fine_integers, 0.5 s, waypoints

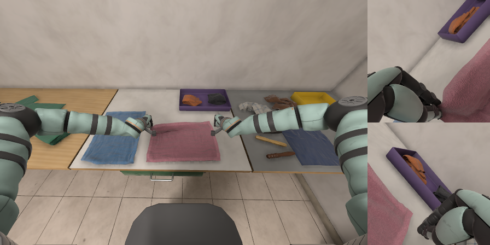R 555 -181 902, 24 2 -97, 97 8 24, 0, tips 9 41 102, 15 39 104, 2 40 104. L 552 187 902, 24 -1 -97, -97 5 -24, 0, tips 12 -31 105, 18 -43 106, 4 -41 105. Base. Head 0 45. Camera 107 0 1437, 66 0 -75, 0 -100 0
55543,-18130,90153,20124,21856,2672,0,904,4080,10183,1496,3868,10404,220,4028,10379,55170,18731,90186,-20458,21453,-2531,0,1231,-3146,10513,1842,-4262,10569,382,-4136,10515,0,0,0,-12,7868

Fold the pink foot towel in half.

51217,-18062,90709,19470,21141,3873,2,986,3761,10150,2026,4164,10505,187,4173,10580,50897,18517,90666,-19724,20808,-3796,0,1936,-7394,7751,1369,-1313,8647,440,-2752,9657,5,10,1,-24,7875
